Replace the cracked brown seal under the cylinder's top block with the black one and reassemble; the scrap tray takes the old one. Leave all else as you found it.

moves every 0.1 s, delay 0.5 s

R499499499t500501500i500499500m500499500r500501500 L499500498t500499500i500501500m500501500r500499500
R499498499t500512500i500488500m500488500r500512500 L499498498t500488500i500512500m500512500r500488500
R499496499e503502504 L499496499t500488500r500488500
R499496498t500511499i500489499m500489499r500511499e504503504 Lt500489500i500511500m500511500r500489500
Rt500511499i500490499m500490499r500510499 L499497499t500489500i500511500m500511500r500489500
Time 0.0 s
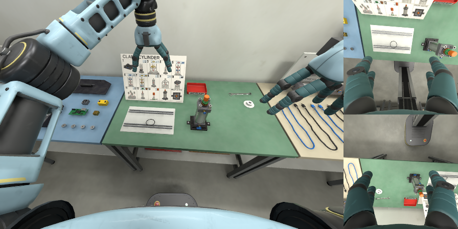C552 R573557300500600500400500500112t519434631i519566631m481566631r481434631e606508231 L480566358500600500600500500112t519566631i519434631m481434631r481566631e434539303 E500552

Rt500512500i500489500m500489500r500511500 Lt500489500i500511500m500511500r500489500
Rt500513500i500488500m500488500r500512500 Lt500489500i500511500m500511500r500489500
Rt500513500i500488500m500488500r500512500 Lt500489500i500511500m500511500r500489500
Rt500512500i500488500m500488500r500512500 Lt500489500i500511500m500511500r500489500
Rt500512500i500488500m500488500r500512500 Lt500489500i500511500m500511500r500489500
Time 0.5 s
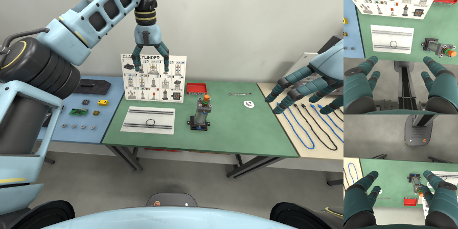C552 R573556300500600500400500500089t519448631i519553631m481553631r481447631e607509231 L480566358500600500600500500090t519553631i519446631m481446631r481554631e434539303 E500552

Rt500505500i500488500m500488500r500512500 Lt500488500i500512500m500512500r500488500
R498499498t500505500i500495500m500495500r500505500 L498499497t500488500i500512500m500512500r500488500
Rt500503500i500495500m500495500r500505500 Lt500488500i500513500m500513500r500487500
Rt500505499i500493498m500493498r500507498 Lt500494499i500508499m500508499r500492499
Rt500514496i500478493m500478493r500522493 Lt500496499i500506499m500507499r500493499
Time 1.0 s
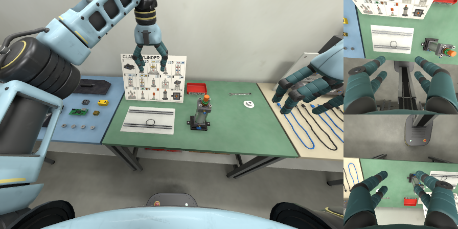C552 R573556300500600500400500500052t519468631i519536631m481536631r481464631e607509231 L480565358500600500600500500056t519535631i519463632m481463632r481537632e434539303 E500552

Rt500505499i500492498m500492498r500508498 Lt500496499i500505499m500505499r500495499
Rt500496502i500504502m500504502r500496502 Lt500490497i500515495m500515495r500485495
R499499498t500492502 Lt500496499i500507498m500507498r500493498
Rt500495501 Lt500503501i500499501m500498501r500502501 B501499500
B506494498
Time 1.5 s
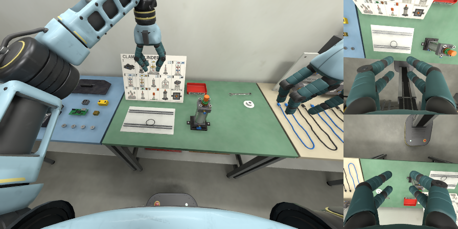C552 R573556300500600500400500500032t519476630i519524630m481524630r481476630e607509231 L480565358500600500600500500024t519519631i519478631m481478631r481522631e434539303 E500552

Li500495502m500495502r500505502 B515485496
Ri500501500m500501500r500499500 B525474494
B534466492
B539460490
B542458490
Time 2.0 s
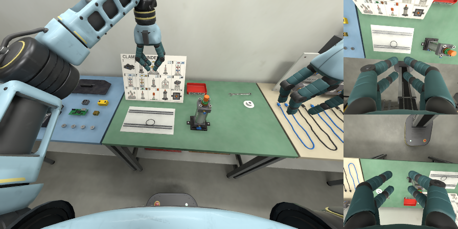C552 R573556299500600500400500500032t519475631i519524631m481524631r481476631e607509231 L480565358500600500600500500013t519515630i519486630m481486630r481514630e434539303 E500552

L499499498 B541458490
B537462490
B531468492
B523477494
B514487497
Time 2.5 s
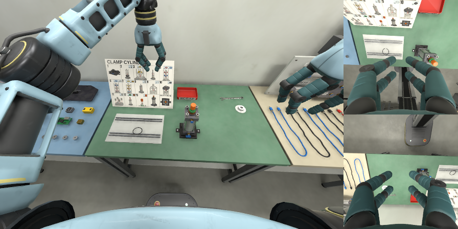C552 R573556300500600500400500500033t519475631i519525631m481525631r481475631e605509229 L480566358500600500600500500019t519517631i519482631m481483631r481517631e432539300 E500552

hold
hold
hold
hold
hold
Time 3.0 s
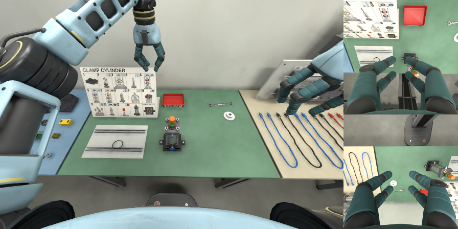C552 R572556299499600500400499500033t519475631i519525631m481525631r481475631e605509229 L479565357499600500600501500019t519517631i519482631m481483631r481517631e430539301 E500552

hold
hold
hold
hold
E500502
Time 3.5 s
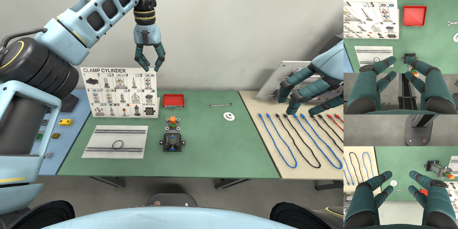C552 R573556299500600500400500500034t519475631i519525631m481525631r481475631e608509232 L480565358500600500600500500019t519517631i519482631m481483631r481517631e434539304 E500552

E499507
E498511
hold
hold
hold
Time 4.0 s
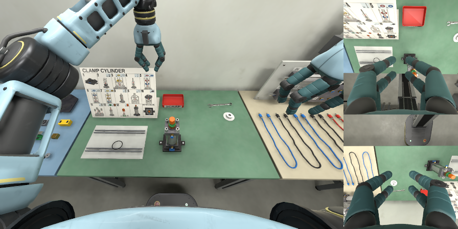C552 R573556299500600500400500500034t519475631i519525631m481525631r481475631e607509231 L479565358500600500600500500019t519517631i519482631m481483631r481517631e434539303 E500552

hold
hold
hold
hold
hold
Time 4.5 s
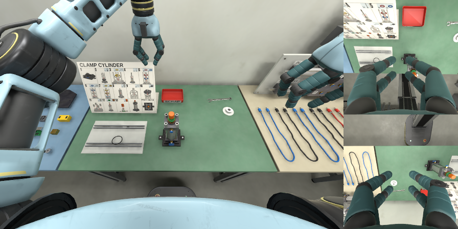C554 R573555300500600500400500499034t519475631i519525631m481525631r481475631e607508232 L479565358500600500600500501019t519517631i519482631m481483631r481517631e433538303 E500554

L498500498501502499500
L496501498502507498500
L492503497504514496500
L488505495506522493500e466507495
L484508490509529491500e453508491
L482510482511535490500e445509486
L481513472512540490500e440512480
L482517460513543490500e437514473
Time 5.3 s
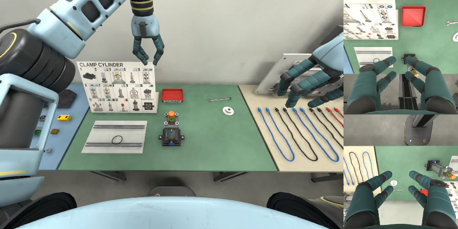C554 R573555300500600500400500499034t519475631i519525631m481525631r481475631e607508232 L478565358501600501600499498019t519517631i519482631m481483631r481517631e432538303 E500554

L484520450513544491500e438516467
L487522441512544491500e441516461
L490522436511541492500e448516459
L493522436509537493500e456514459
L496519440508531494500e465511462
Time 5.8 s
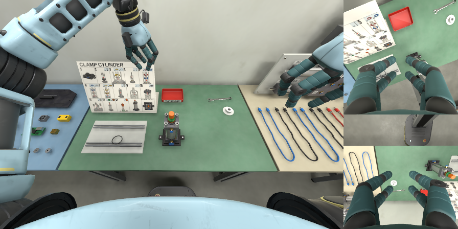C554 R573555300500600500400500499034t519475631i519525631m481525631r481475631e607508232 L474568355512599510593492463019t519517631i519482631m481483631r481517631e413542298 E500554

L498516449505525495500e473510468
L499511462503518497500e482506477
L500507478
L500503489500505499500
hold
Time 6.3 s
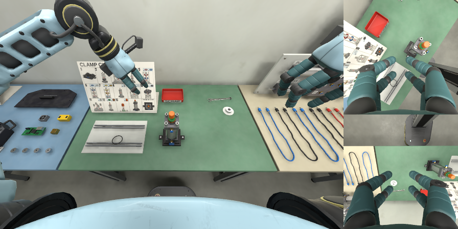C554 R573555300500600500400500499034t519475631i519525631m481525631r481475631e608508232 L469577331533593515550497413019t519517631i519482631m481483631r481517631e390548283 E500554

L500500498
hold
hold
hold
hold
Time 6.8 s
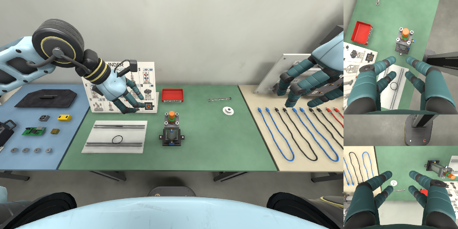C554 R573555301500600500400500499034t519475631i519525631m481525631r481475631e607508233 L469582317540591512527500404019t519517631i519482631m481483631r481517631e382550274 E500554

hold
L501499500
hold
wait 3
R499500499500500501500 L500500498
R496501501501499505500
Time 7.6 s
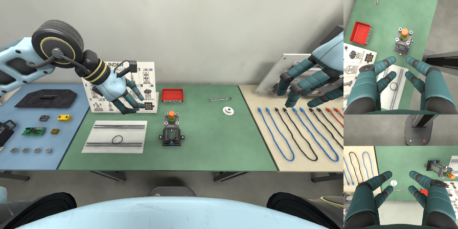C554 R573555300500600500400500499034t519475631i519525631m481525631r481475631e607508233 L469582317541591511527500404019t519517631i519482631m481483631r481517631e382551274 E500554

R491503504504499512500e507508497
R484504508507498521500e512515494
R475502512510498531500e518522492
R467496517514497540500e523532493
R460487524517498549500e528541495
R455475530521500557500e529550499
R455461537523504563500e530558504
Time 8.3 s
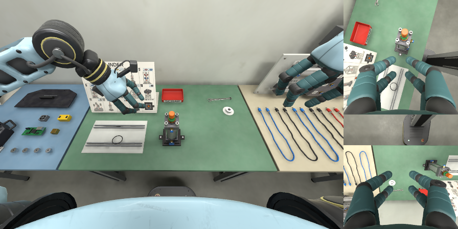C554 R572555301497600500400497499034t519475631i519525631m481525631r481475631e609509233 L469582317541591511527500404019t519517631i519482631m481483631r481517631e382551274 E500554

R460449542523509567500e527563512
R468442548519514569500
R475445554512518568500
R478458560502522563500
R471482564489523553500
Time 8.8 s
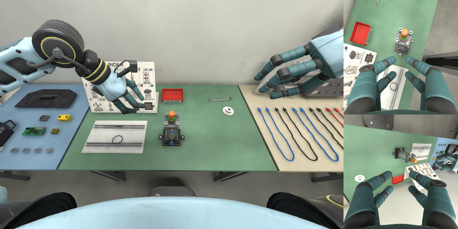C554 R556553310442579518419442490034t519475631i519525631m481525631r481475631e617522230 L469582317541591511527500404019t519517631i519482631m481483631r481517631e382551274 E500554

R456512562476522539500
R437540553466519523500e480534576
R430562543459518507500e474515574
R440584538450518490500e470503569
R459597530444516477500e469494560
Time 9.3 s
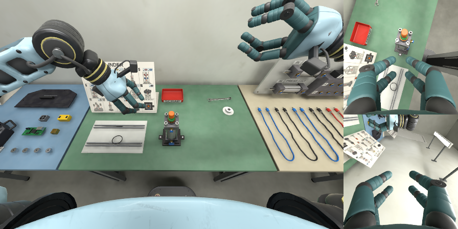C554 R542530330410495543495402479034t519475631i519525631m481525631r481475631e626548240 L469582317541591511527500404019t519517631i519482631m481483631r481517631e382551274 E500554

R484590515444512471500e473487546
R499578495446505470500e476483536
R503564475448498470500e477481531 Le500500500
R504549459451491473500e479481527
R505535451454487477500e480482522 Le500498500
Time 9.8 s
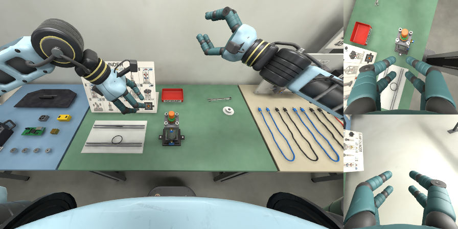C554 R522543355431494572528406518034t519475631i519525631m481525631r481475631e619563269 L469581317541591511527500404019t519517631i519482631m481483631r481517631e382550274 E500554

R508521449457486483500e483483517
R510510453462488489500e486486513
R511501460467491493500e490489509
R511496469473494497500e492493507
R509494477479496499500e494494505
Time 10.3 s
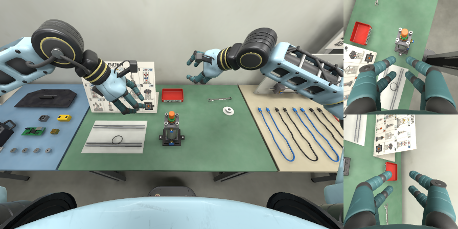C554 R520577353450569552497438578034t519475631i519525631m481525631r481475631e610557283 L469582317541591511527500404019t519517631i519482631m481483631r481517631e382550273 E500554

R507495484485497500500
hold
R502498495
hold
hold
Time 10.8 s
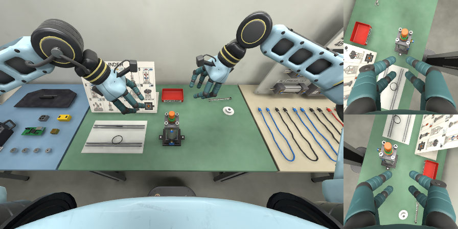C554 R524583335459591505476484596034t519475631i519525631m481525631r481475631e606551288 L469581317541591511527500404019t519517631i519482631m481483631r481517631e382550273 E500554

hold
hold
hold
R501500499
hold
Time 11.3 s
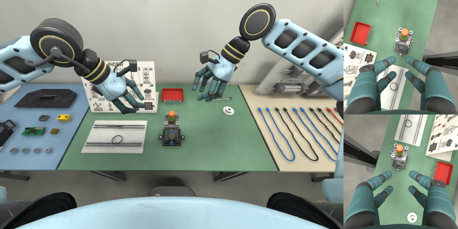C554 R526581330459591489473500596034t519475631i519525631m481525631r481475631e605550288 L469581317541591511527500404019t519517631i519482631m481483631r481517631e382550273 E500554

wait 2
R481505496502491494500
R462511492504481488500
R445515489507474483500
R441518488509472482500
R448526489511471483500
R461532490512472485500e452497520
R478526493509480490500e470498511
R490515495506489495500
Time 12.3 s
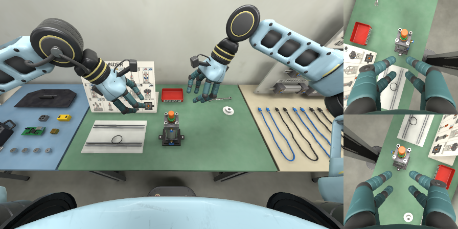C554 R519583329468594486461500592034t519475631i519525631m481525631r481475631e600550292 L469581317541591511527500404019t519517631i519482631m481483631r481517631e382550274 E500554

hold
hold
hold
R501500499500500500500
hold
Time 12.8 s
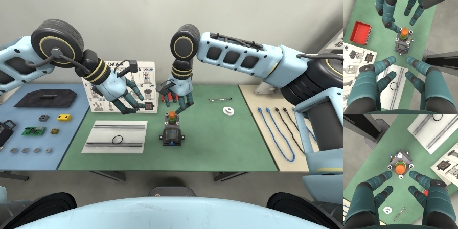C554 R503594325493599492431501572034t519475631i519525631m481525631r481475631e579548303 L469582317541591511527500404019t519517631i519482631m481483631r481517631e383550273 E500554

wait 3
R501506499
R501512499
R501517499
R501518498
R501513498
hold
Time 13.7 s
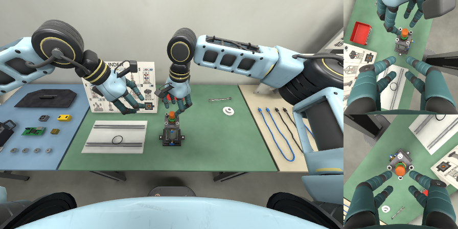C554 R502595325494600494429500571034t519475631i519525631m481525631r481475631e577548303 L469582317541591511527500404019t519517631i519482631m481483631r481517631e383550273 E500554

hold
Rt500506500i500494500m500494500r500506500
Rt500512500i500488500m500488500r500512500
Rt500512500i500488500m500488500r500512500
Rt500508497i500486495m500486495r500514495
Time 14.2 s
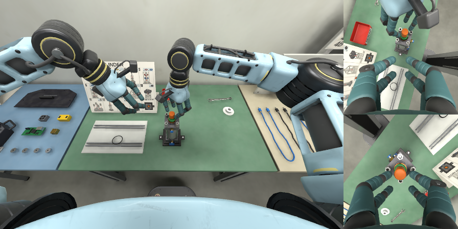C554 R502601325494600494429500571034t519475631i519525631m481525631r481475631e578551303 L469582317541591511527500404019t519517631i519482631m481483631r481517631e383550273 E500554

R501500499t500521488i500466480m500469481r500531481
Rt500532479i500453462m500459465r500541465
R501496499t500532480m500467471r500533471
R501479499t500533478i500453459m500466469r500534469
R501462499i500453458m500466468r500534468
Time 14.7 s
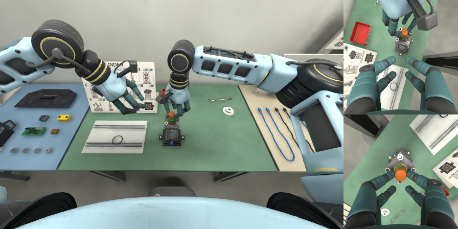C554 R502602325494600494429500571019t519483632i519518632m481516631r481484631e578551303 L469582317541591511527500404019t519517631i519482631m481483631r481517631e383550273 E500554

R501452498
R501454498i500453457
R501468498
hold
R501497499
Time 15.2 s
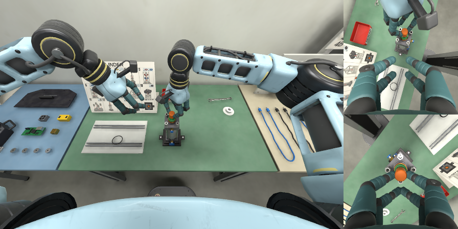C555 R502601325494600494429500571016t519484630i519516631m481505626r481495626e578550303 L469582317541591511527500404019t519517631i519482631m481483631r481517631e383550273 E500554

hold
hold
hold
hold
hold
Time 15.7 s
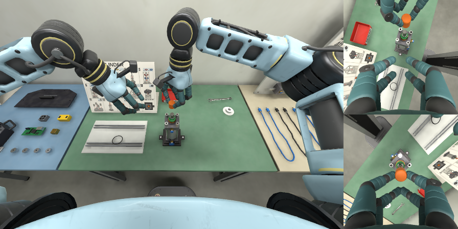C554 R502586325494600494429500571015t519485629i519516631m481505626r481495626e577544303 L469582317541591511527500404019t519517631i519482631m481483631r481517631e383550273 E500554

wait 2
R523501506500498500500e518500494
R546503513500495500500e533504489
R564504519500493500500e543506484
R570507520500492500500e544509481
R568515520500492500500e540510480
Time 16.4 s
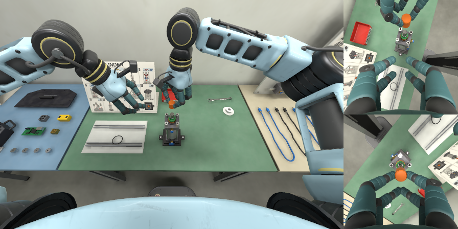C554 R502586325494600494429500571015t519485629i519516631m481505626r481495626e577545303 L469582317541591511527500404019t519517631i519482631m481483631r481517631e383550273 E500554

R563525519500492499500
R553539516500492499500
R543552513500492499500
R532562509500491499500
R524567506501492500500t500532480i500452456
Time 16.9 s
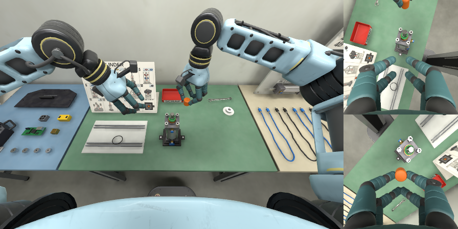C554 R519587330494600493425500566015t519485629i519516631m481505626r481495626e589546299 L469582317541591511527500404019t519517631i519482631m481483631r481517631e382550273 E500554

R520569504501493500500
R517570504501494500500e503524496
R516571504e499524498
R514571503e497523499
R510572502
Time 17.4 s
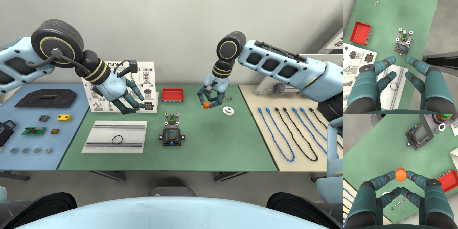C554 R540604338495600492418500557015t519485629i519516631m481505626r481495626e601554292 L469581317541591511527500404019t519517631i519482631m481483631r481517631e382550273 E500554

R507569500
R503552500
R501532499
R500516499
R499509499t500525487i500459470m500472478r500528478
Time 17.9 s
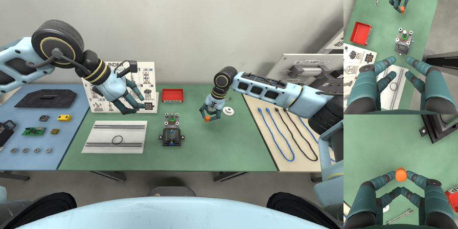C554 R547633340496600491414500550015t519485629i519516631m481505626r481495626e602565290 L469582317541591511527500404019t519517631i519482631m481483631r481517631e382550273 E500554

R500505499t500509497i500484493m500489494r500511494
Rt500499500i500501500m500501500r500499500
Rt500497500i500503500m500503500r500497500
Rt500495500i500504500m500504500r500496500
Rt500493501i500506500m500512503r500488503
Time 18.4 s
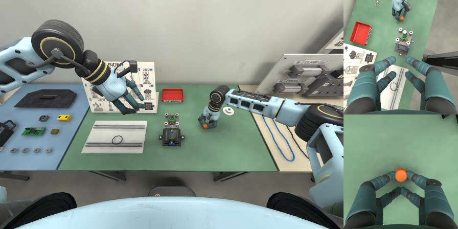C554 R549653340496600492414500550015t519485629i519516631m481505626r481495626e599572290 L469582317541591511527500404019t519517631i519482631m481483631r481517631e382550273 E500554

Rt500493501m500513504r500487504
Rt500497501i500503500m500512503r500488503
Rm500508502r500492502
Rm500505501r500495501
Rr500497501
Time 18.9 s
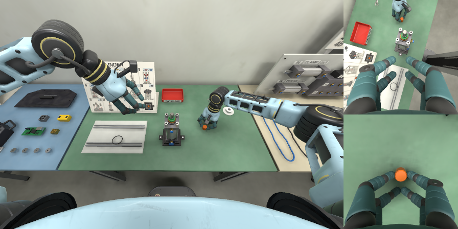C554 R549655340496600492414500550023t519481629i519520631m481508626r481492626e599573290 L469582317541591511527500404019t519517631i519482631m481483631r481517631e382550273 E500554

hold
hold
Rr500499500
hold
R499499499
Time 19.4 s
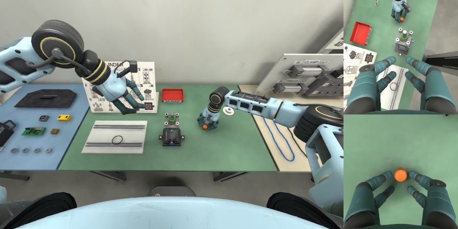C554 R549655340496600492414500550033t519475631i519524631m481523631r481477631e599573290 L469582317541591511527500404019t519517631i519482631m481483631r481517631e382550273 E500554

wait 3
R500487499 L514513490500490500500
R500472499t500504500i500495500m500496500r500505500 L527527481501481499500
R500454500496503502500 L538539473501474498500
R501442500493506504500t500504500i500495500e505480501 L542542474501471498500
R500435500490508506500t500500501i500499500m500500501r500501500e504476502 L541545487501470497500
R497433499489509507500t500508497i500486495m500487496r500514495 L537545501502472497500
